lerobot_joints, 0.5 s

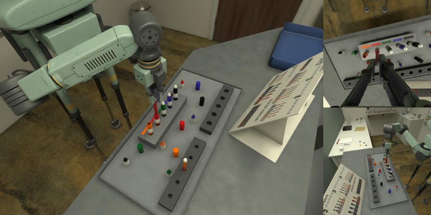R joints 61 114 -60 112 -55 105 -117, 592 26 206, 0 0 -100, 0 100 0, 9. Torso joints 574. Base. Camera 934 -261 707, -46 42 -78, 73 69 -5
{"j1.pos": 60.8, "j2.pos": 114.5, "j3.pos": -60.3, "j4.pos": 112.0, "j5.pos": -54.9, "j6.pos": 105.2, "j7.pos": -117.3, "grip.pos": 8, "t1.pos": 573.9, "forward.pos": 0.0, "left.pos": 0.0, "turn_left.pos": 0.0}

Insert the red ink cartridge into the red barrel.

{"j1.pos": 62.0, "j2.pos": 110.1, "j3.pos": -66.3, "j4.pos": 119.6, "j5.pos": -60.5, "j6.pos": 99.1, "j7.pos": -115.7, "grip.pos": 0, "t1.pos": 573.6, "forward.pos": -0.2, "left.pos": -0.1, "turn_left.pos": 0.0}
